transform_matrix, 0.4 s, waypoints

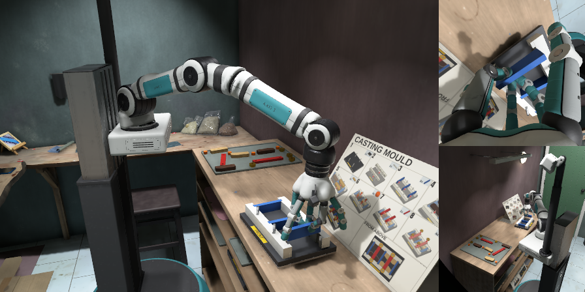R 569 -501 92, -8 -2 -100, -27 96 1, 9, tips 0 -13 146, 90 -29 145, 8 10 147, -7 10 147, -89 -29 145. Base. Camera 295 -1234 584, 6 94 -33, 100 -7 -3
matrix: -0.960 -0.270 -0.081 0.569 -0.269 0.963 -0.017 -0.501 0.083 0.006 -0.997 0.092; gripper: 0.009; thumb: 0.000 -0.013 0.146; index: 0.090 -0.029 0.145; middle: 0.008 0.010 0.147; ring: -0.007 0.010 0.147; little: -0.089 -0.029 0.145
base: 0.000 0.000 0.000

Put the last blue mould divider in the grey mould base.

matrix: -0.970 -0.237 -0.052 0.570 -0.228 0.964 -0.135 -0.502 0.082 -0.119 -0.989 0.084; gripper: 0.000; thumb: 0.000 0.003 0.136; index: 0.089 -0.029 0.145; middle: 0.008 -0.001 0.142; ring: -0.008 0.001 0.143
